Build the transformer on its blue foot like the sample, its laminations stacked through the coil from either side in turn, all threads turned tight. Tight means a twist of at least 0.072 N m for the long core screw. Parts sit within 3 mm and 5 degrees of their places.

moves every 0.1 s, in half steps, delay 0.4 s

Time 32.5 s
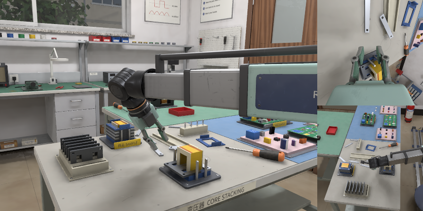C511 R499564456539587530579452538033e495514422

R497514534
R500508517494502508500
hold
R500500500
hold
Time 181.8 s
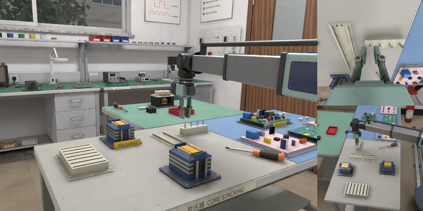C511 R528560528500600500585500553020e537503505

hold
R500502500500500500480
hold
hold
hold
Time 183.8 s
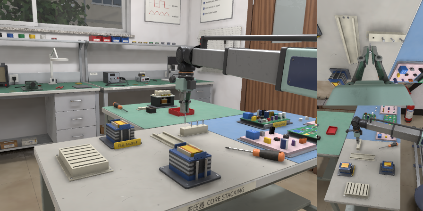C511 R527552522500600500579500561007e536497500

R470474345500426500500
R470478342499426499500
R469480341499426499500
R469480341499426501500
R469482341499426501500
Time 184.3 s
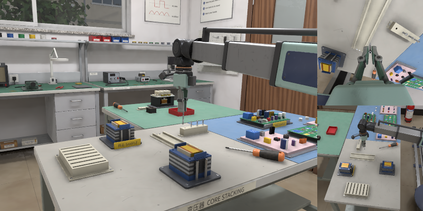C511 R521546497500600500546500589007e532492477

R472486344499428501500
R473490354500430500500
R477494369500434500500
R479498386500440500500
R483506408497452500500
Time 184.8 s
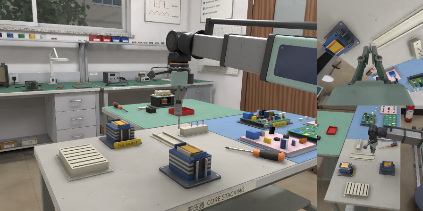C511 R515542465500600500496500600007e528489447

R486512428497462500500
R490518449497476500500
R494524465500484500500
R498530480
R499532490
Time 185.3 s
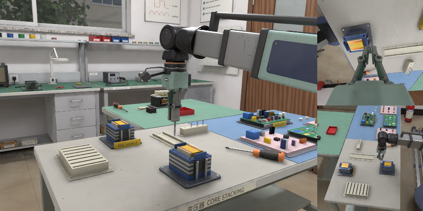C511 R510541441500600500456500590007e525488423

R499524496
R499514499
R500506500
hold
hold
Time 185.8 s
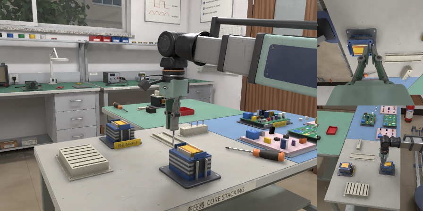C511 R509546435500600500447500585007e525492416

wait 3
R500502500
R500506500
R500510500
R500514500
R500514500
R500516500
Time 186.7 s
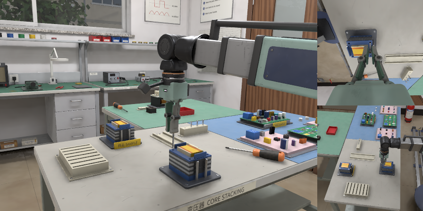C511 R509548435500600500447500585007e525494416

R500516500
R500516500
R501516499
R501516499
R500516500
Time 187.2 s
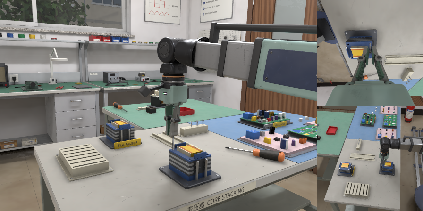C511 R509550435500600500447500585007e525496416

R500514500
R500514500
R500516500
R500516500
R500516500
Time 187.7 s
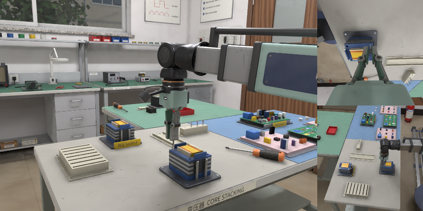C511 R509554435500600500447500585007e525499416

R500516500
R500516500
R500516500
R500514500
R500514500
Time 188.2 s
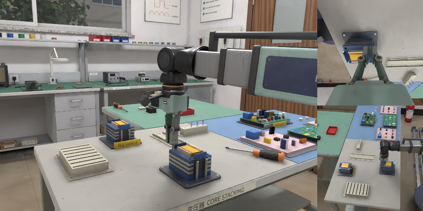C511 R509557435500600500447500585007e525501416

R500516500
R500514500
R500510500
hold
R500500500
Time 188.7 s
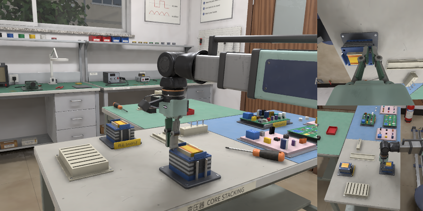C511 R509560435500600500447500585007e525504416

hold
hold
hold
hold
hold
R500500500500500500510
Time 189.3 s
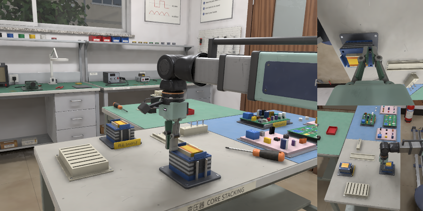C511 R509561435500600500447500585007e525505416

R500500500500500500505
hold
hold
hold
hold
